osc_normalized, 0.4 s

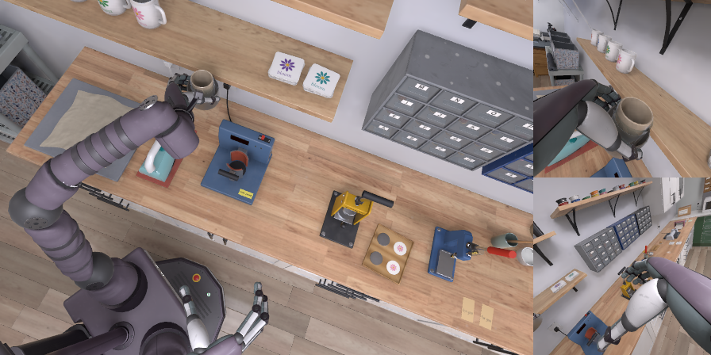R 351 -116 694, 53 63 -57, 77 -64 1, 114, tips 15 -24 137, 21 109 141, 4 109 141, -13 110 136, -28 111 118. L 627 350 548, 78 18 -60, 23 -97 0, 80, tips 15 8 141, 20 -88 141, 3 -87 140, -13 -86 136, -27 -87 121. Camera 380 -127 1302, 28 20 -94, 76 -64 9

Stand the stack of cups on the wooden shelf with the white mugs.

[0.002, 0.001, 0.000, 0.000, 0.000, 0.000, -1.00, 0.000, 0.000, 0.000, 0.000, 0.000, 0.000, 0.000, 0.000, 0.000, 0.000, 0.000, 0.000, 0.000, 0.000, 0.000, 0.431, 0.326, 0.146, 0.008, 0.004, -0.187, -0.14, 0.000, 0.000, 0.000, 0.000, 0.000, 0.000, 0.000, 0.000, 0.000, 0.000, 0.000, 0.000, 0.000, 0.000, 0.000]
